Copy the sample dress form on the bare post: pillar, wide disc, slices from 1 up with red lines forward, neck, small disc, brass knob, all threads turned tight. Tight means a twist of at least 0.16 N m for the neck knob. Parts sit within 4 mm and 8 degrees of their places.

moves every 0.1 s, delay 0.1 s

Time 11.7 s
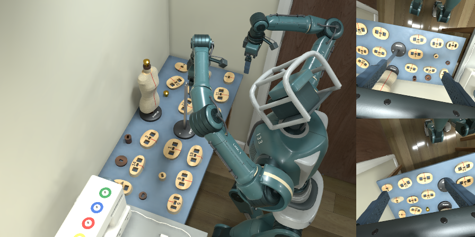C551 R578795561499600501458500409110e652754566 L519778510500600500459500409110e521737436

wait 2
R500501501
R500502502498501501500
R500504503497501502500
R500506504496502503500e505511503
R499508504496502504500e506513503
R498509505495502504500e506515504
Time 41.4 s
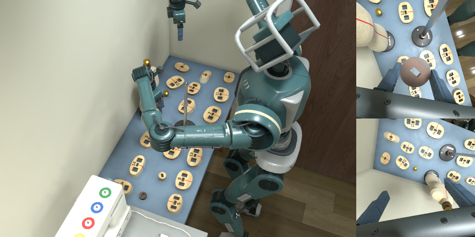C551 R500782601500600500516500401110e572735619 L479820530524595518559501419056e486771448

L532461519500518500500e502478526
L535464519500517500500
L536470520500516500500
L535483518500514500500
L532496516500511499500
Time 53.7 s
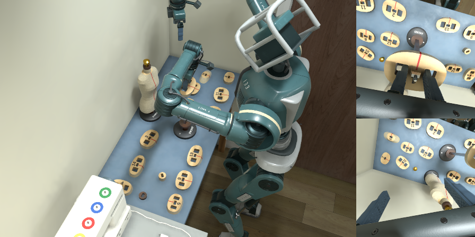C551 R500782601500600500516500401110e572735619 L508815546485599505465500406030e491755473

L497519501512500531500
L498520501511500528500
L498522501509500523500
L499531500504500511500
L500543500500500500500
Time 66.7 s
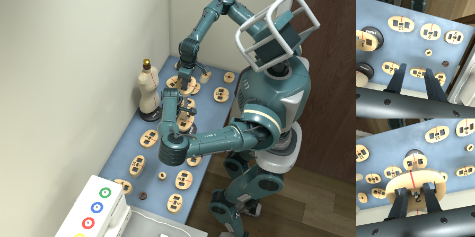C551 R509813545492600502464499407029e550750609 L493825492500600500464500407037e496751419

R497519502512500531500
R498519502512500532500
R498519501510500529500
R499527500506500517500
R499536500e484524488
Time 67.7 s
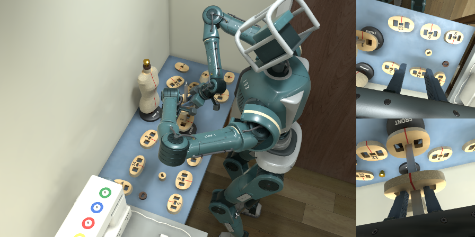C551 R507845546440576523463499407029e537764597 L493825492500600500464500407037e496751419

R500545500e498537497
R500538500e505542503
R501532500e511543510
R501523500
R501517500
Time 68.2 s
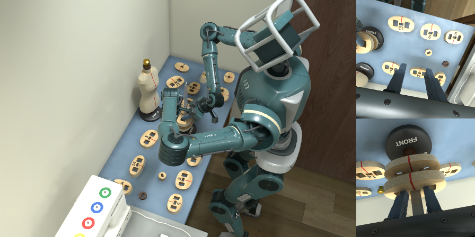C551 R507866546440576523463499407029e538785597 L493825492500600500464500407037e496751419

hold
R501503500
hold
hold
R500500500
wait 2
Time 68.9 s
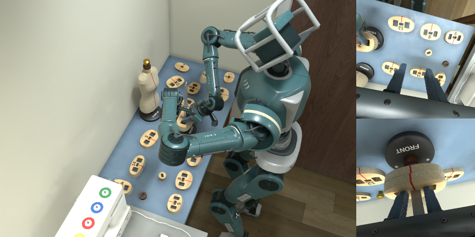C551 R507870546440576523463499407029e539789597 L493825492500600500464500407037e496751419

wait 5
R500500500500500500510
R500500500500500500508
hold
hold
R501499500 L499501501
R504495498 L497505504
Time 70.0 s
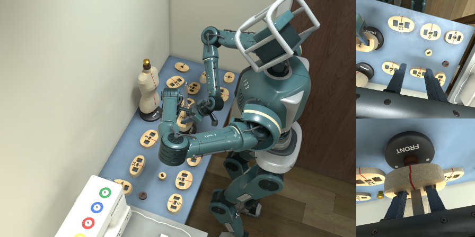C551 R507870546440576523463499407037e539789597 L493825492500600500464500407037e496751419

R509490497 L495511508500501500500
R516482496 L490520515
R521479499 L485527522500502500500
R525486514 L481534527500503500500
R526499529e524506532 L479538529500504500500
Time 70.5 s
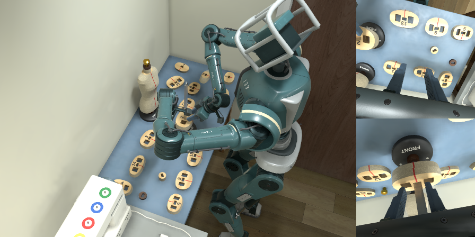C551 R514863545440576523463499407037e539787598 L488835499501600500462500407037e492754427

R530509539500500499500e542518545 L478540530500504500500
R533515541e556526548 L478539531500504501500
R535519540500501500500e564526544 L478539531501504501500
R535522537e566522536 L479539530501504501500
R534523532e566518528 L478539530501504500500
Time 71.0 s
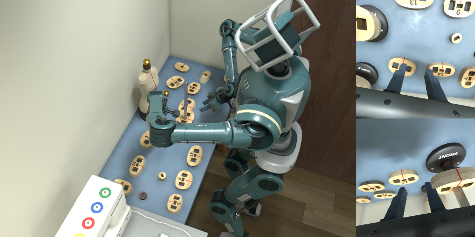C551 R531869565440577523463499407037e562795619 L476855515501600500455500410037e486766446

R530522526e561514520 L479538530501503500500
R521517518e546510511 L480535528500503501500
R513511511e530506506 L483531524500503501500
R506505504e514503502 L487522517
L492514510
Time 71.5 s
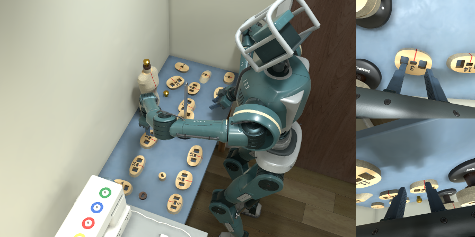C551 R543878576440577524463500407037e589802628 L467873528501600499450500413037e488782465

R500500500 L496505505
hold
hold
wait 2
L499502500
L499508499
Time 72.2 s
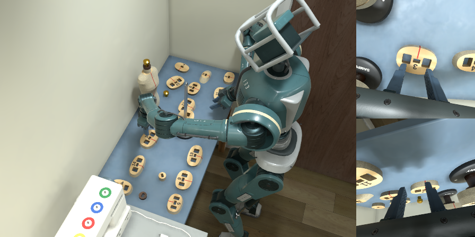C551 R543878576440577524463500407037e590802628 L466875530500600500450500413037e489785469

L499516499
L499523499
L499526499
L500525499500500501500
L500521499
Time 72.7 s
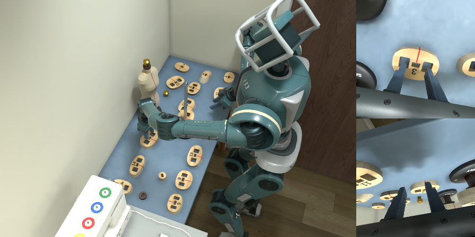C551 R543878576440577524463500407037e590802628 L465884530500600500450500413037e491791471

L500514500
L500509501
hold
L500502500
hold
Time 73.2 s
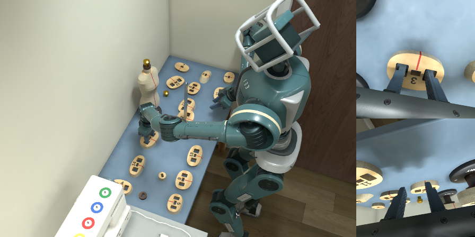C551 R543878576440577524463500407037e590802628 L465891530500600500450499413037e493796473

L500500500500500500462
hold
hold
hold
hold
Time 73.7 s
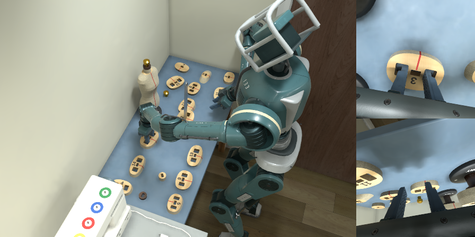C551 R543878576440577524463500407037e590802628 L465891530499600500450499413029e493796473

hold
L500496500
L500490500
L500480500
L503468501
L505456503
L508449505
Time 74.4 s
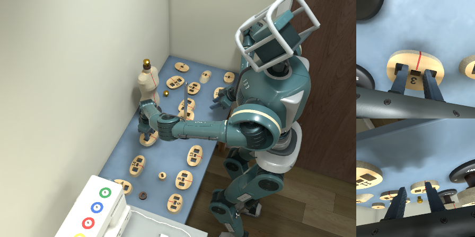C551 R543878576440577524463500407037e590802628 L465883530499600500450499413029e491790471

L510446506e493462491
L511446506
L511446506499499499500
L511446507500498499500
L512446507500497499500
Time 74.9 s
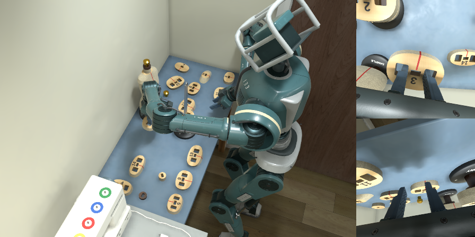C551 R543878576440577524463500407037e590802628 L470856533499600500451499413029e487772466

L512447506500497500500
L513447507500497500500
L514447507500497500500e505470501
L516447507499497500500e507469503
L517448508499496500500e508471503
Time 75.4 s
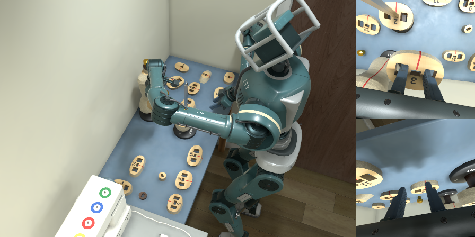C551 R543878576440577524463500407037e590802628 L477828537499600500456500410029e488757464

L520450508500496499500e509473504
L524451509500497499500
L529457510500497500500
L535466510500497500500
L538481510
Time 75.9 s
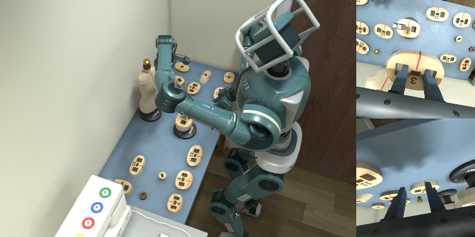C551 R543878576440577524463500407037e590802628 L489802541499600500462500408029e493742466

L538496509500498500500
L533506507
L526510505500499499500
L516512503
L508514502
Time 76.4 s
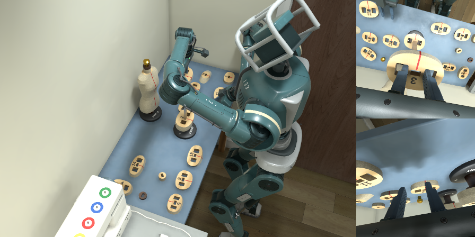C551 R543878576440577524463500407037e590802628 L506799545499600500464499407029e496738471

L502511501
L500506500
hold
hold
hold
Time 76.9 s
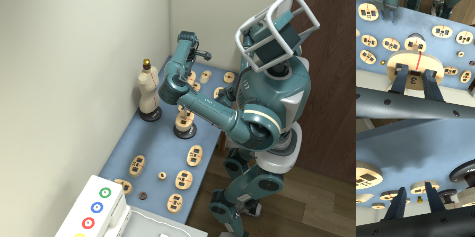C551 R543878576440577524463500407037e590802628 L508804545500600500465500407029e496740472

L499501500500500501508
L499504500
L500508500e500499501
L500511500
L500513500
L501514500
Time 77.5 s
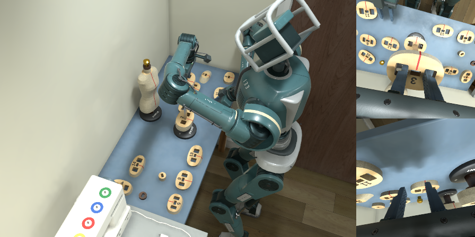C551 R543878576440577524463500407037e590802628 L508807545499600500465499406029e496740473

L500516500502500505500
L499518500504500511500
L498519501508499521500
L497519501510499529500
L496519501512500533508
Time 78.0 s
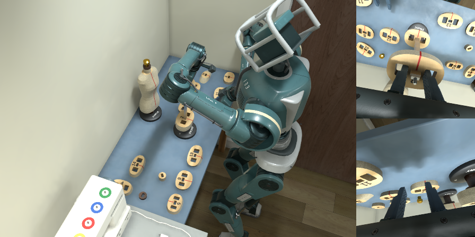C551 R543878576440577524463500407037e590802628 L508816546478597507465499406030e496740474

L497519501512500531500
L498521501511500527500
L499524501508500520500
L500535500e500527525
L500548500500500499500e486544513
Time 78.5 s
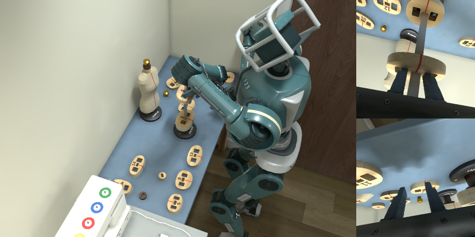C551 R543878576440576524463500407037e590802628 L507826546437574524465500406030e506735489

L500557499e480559508
L500554500499500497500e481561503
R500499500 L500549500e486558500
L500547500e491556498
Re499500500 L500542499e496546499
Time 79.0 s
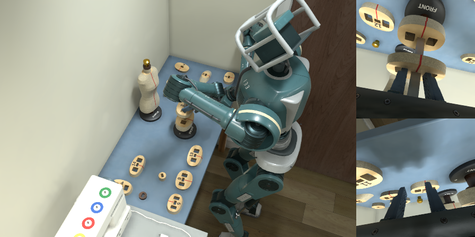C551 R543878576440577524463500407037e590802628 L507853546439576523464500407030e499761493

L501534499e502532503
L501524500e502520502
L501517500e503514503
L501509499
hold
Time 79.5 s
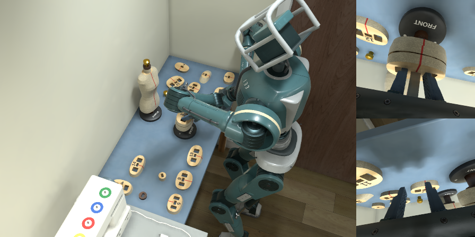C551 R543878576440577524463500407037e590802628 L507867546439576523464500407029e499777493

hold
L500500500500500500500
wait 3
L500500500500500500510
L500500500500500500508
hold
hold
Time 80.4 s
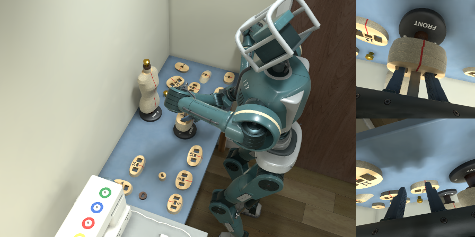C551 R543878576440577524463500407037e590802628 L507867546439576523464500407037e499777493

L502498499
L506494498
L512487495
L520479490
L521476483
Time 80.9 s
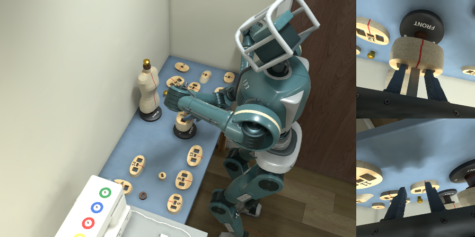C551 R543878576440577524463500407037e590802628 L510864544439576523464500407037e499776494

L510481473500499500500
L494490463499495498500
L477499456498488495500
L465505453498480492500
L458508452498475490500
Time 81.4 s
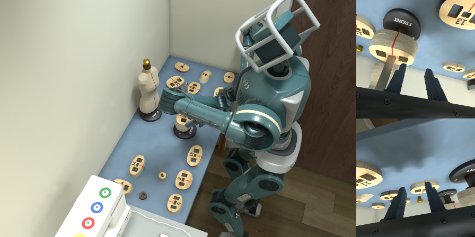C551 R543878576440576524463500407037e590802628 L508857527441579515475500403037e494770485

L456510454499472488500
L455511457500470487500
L454512458501468487500
L453512459503468487500
L453512459505468487500
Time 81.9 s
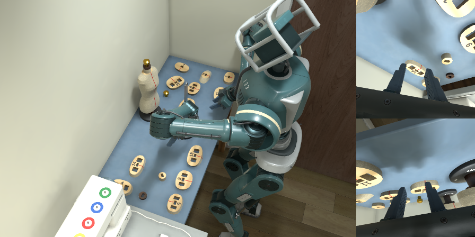C551 R543878576440577524463500407037e590802628 L485863504460591488528500404037e486769456

L453512460507467487500
L453512461508467488500
L452513462509468490500
L452513462510470492500
L452513461510471493500
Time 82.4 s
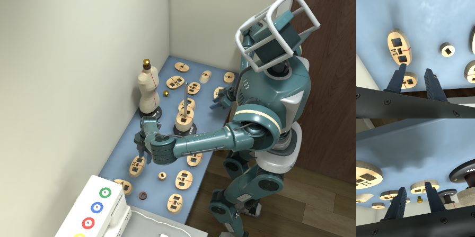C551 R543878576440577524463500407037e590802628 L460870484489598487576500435037e488773434

L453512463510474494500
L457511466509478496500
L463509471507483498500
L475506479503491500500
L485503488
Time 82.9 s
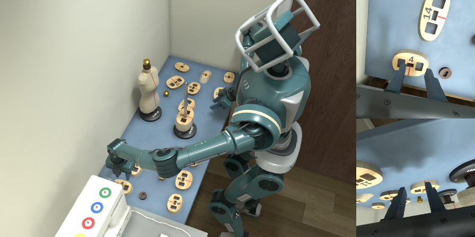C551 R543878576440577524463500407037e590802628 L438875466500600500596500471037e490782427

hold
L498500499500500500500
hold
hold
L500508500
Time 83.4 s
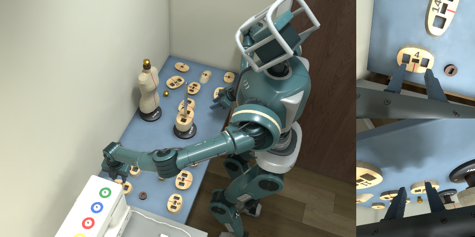C551 R543878576440577524463500407037e590802628 L436876464500600500596500471037e490784428

L500517499
L500524499
L500525500
L500524500
L501520500
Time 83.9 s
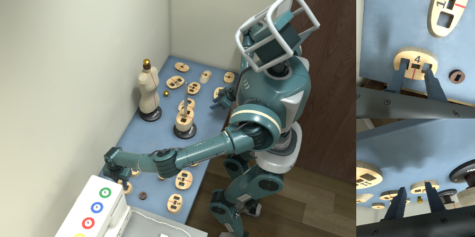C551 R543878576440577524463500407037e590802628 L436885464500600500596500471037e490789431

L500515500
L500510500
L500505500
L500501500499499501462
hold
